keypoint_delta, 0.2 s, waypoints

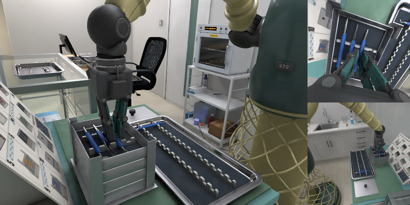R -90 240 451, 0 100 0, 85 0 52, 12. Camera 375, 1 35 94, 100 -3 0

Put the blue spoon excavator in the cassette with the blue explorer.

R514479514502500497498500502
